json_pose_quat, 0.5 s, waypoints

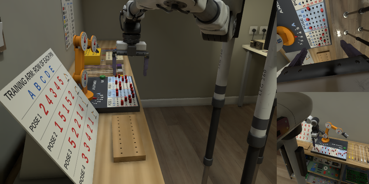R 542 -86 150, 4 -1 -100, -100 0 -4, 110. Camera 610 815 430, -11 -92 -37, -99 11 1
{"arm": {"position": [0.542, -0.086, 0.150], "rotation": [0.011, -0.707, 0.707, -0.020], "gripper": 0.110}}

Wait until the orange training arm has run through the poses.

{"arm": {"position": [0.521, -0.034, 0.160], "rotation": [-0.001, -0.707, 0.708, -0.005]}}
